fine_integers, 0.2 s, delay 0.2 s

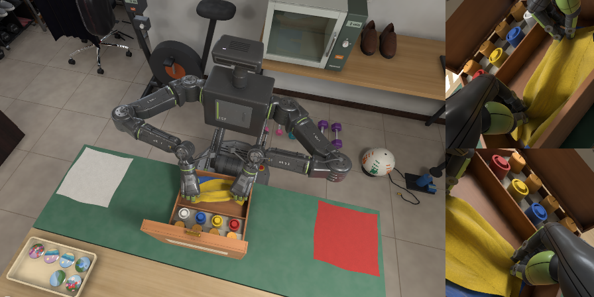R 444 -59 789, 1 1 -100, 89 47 1, 0, tips 15 38 126, 22 52 126, 3 54 127, -13 48 122, -28 49 109. L 388 106 792, 0 0 -100, -97 26 0, 0, tips 15 -43 125, 21 -56 127, 3 -50 125, -13 -47 122, -28 -49 109. Base. Camera 844 170 1864, -52 -15 -84, -29 96 1
44381,-5940,78919,16213,26834,153,0,1464,3793,12582,2245,5159,12608,270,5373,12666,-1281,4754,12202,-2805,4919,10917,38753,10612,79173,19083,-24948,69,0,1546,-4327,12502,2089,-5615,12716,307,-4955,12525,-1260,-4711,12193,-2799,-4898,10871,0,0,0

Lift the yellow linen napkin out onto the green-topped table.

44217,-6017,81298,16212,26834,152,0,1934,7761,10575,1831,2993,11549,457,4151,12002,-1277,4730,12193,-2791,4943,10916,39909,10735,81479,19080,-24951,70,0,1956,-7829,10659,1946,-3258,11717,480,-4094,12067,-1259,-4791,12190,-2786,-4948,10919,1,8,0
